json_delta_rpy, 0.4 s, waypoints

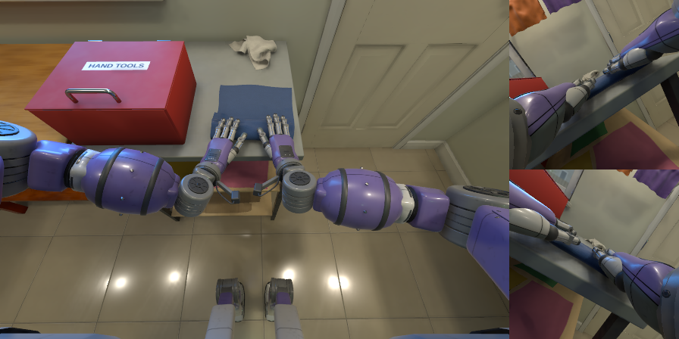R 470 -50 817, 45 12 -89, 89 1 45, 31, tips 55 104 74, 27 146 93, 4 154 102, -18 146 96. L 457 68 816, 44 -17 -88, -88 11 -46, 31, tips 55 -104 74, 27 -146 93, 4 -153 102, -18 -146 95. Base. Head 0 62. Camera 142 0 1316, 47 0 -88, 0 -100 0

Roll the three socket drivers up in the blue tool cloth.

{"right": {"position": {"x": 19.1, "y": -0.3, "z": -4.1}, "rotation": {"roll": 0.0, "pitch": 0.1, "yaw": 0.0}, "grip": 0.31, "thumb": {"thumb_x": 0.2, "thumb_y": 0.1, "thumb_z": 0.4}, "index": {"index_x": 0.0, "index_y": -2.0, "index_z": 3.0}, "ring": {"ring_x": -0.2, "ring_y": -1.5, "ring_z": 1.6}}, "left": {"position": {"x": 18.3, "y": -2.2, "z": -4.4}, "rotation": {"roll": -0.1, "pitch": 0.3, "yaw": 0.0}, "grip": 0.31, "thumb": {"thumb_x": 0.7, "thumb_y": 0.1, "thumb_z": 0.3}, "index": {"index_x": 0.0, "index_y": 2.1, "index_z": 4.2}, "middle": {"middle_x": 0.0, "middle_y": -0.1, "middle_z": 0.0}, "ring": {"ring_x": 0.0, "ring_y": 4.0, "ring_z": 4.0}}, "base": {"forward": 0.2, "left": 0.1, "turn_left": 0.0}}
